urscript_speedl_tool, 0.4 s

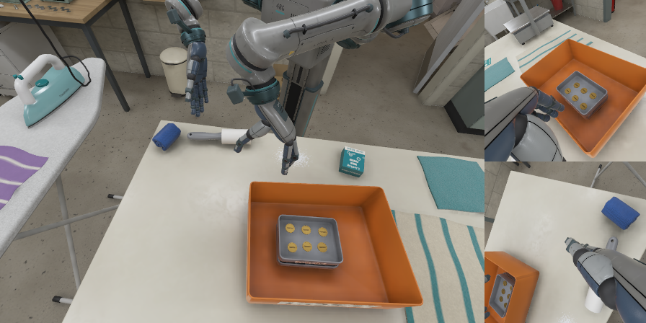R -57 394 509, 75 29 -59, -51 83 -23, 27, tips 55 104 74, 26 141 92, 4 150 97, -18 142 92, -40 120 81. L 55 411 300, -31 93 -17, -91 -24 34, 93, tips 15 10 122, 21 -103 119, 4 -104 123, -13 -106 119, -29 -102 98. Camera 629, 2 82 58, 100 -2 0

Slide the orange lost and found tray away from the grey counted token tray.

speedl(in_tool([0.000, 0.000, 0.000, 0.00, 0.00, 0.00]), a=5) # right
rq_move(183) # right
set_thumb([0.000, 0.000, 0.000]) # right
set_index([0.000, 0.000, 0.000]) # right
set_middle([0.000, 0.000, 0.000]) # right
set_ring([0.000, 0.000, 0.000]) # right
set_little([0.000, 0.000, 0.000]) # right
speedl(in_tool([-0.023, 0.006, -0.030, 0.00, 0.00, 0.00]), a=5) # left
rq_move(0) # left
set_thumb([0.000, 0.000, 0.000]) # left
set_index([0.000, 0.000, 0.000]) # left
set_middle([0.000, 0.000, 0.000]) # left
set_ring([0.000, 0.000, 0.000]) # left
set_little([0.000, 0.000, 0.000]) # left
